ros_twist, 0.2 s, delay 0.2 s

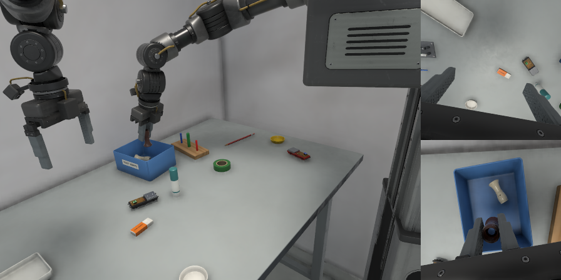R 671 -155 135, 33 -6 -94, -17 -98 0, 23. L 606 210 265, 0 0 -100, 0 -100 0, 110. Base. Camera 106 615 515, 35 -84 -41, -93 -35 -7

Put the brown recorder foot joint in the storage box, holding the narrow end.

right_twist: {linear: {x: 0.000, y: -0.002, z: -0.173}, angular: {x: 0.00, y: 0.00, z: 0.00}}
right_gripper: {position: 0.000}
left_twist: {linear: {x: 0.000, y: 0.000, z: 0.000}, angular: {x: 0.00, y: 0.00, z: 0.00}}
left_gripper: {position: 0.110}
cmd_vel: {linear: {x: 0.000, y: 0.000}, angular: {z: 0.00}}
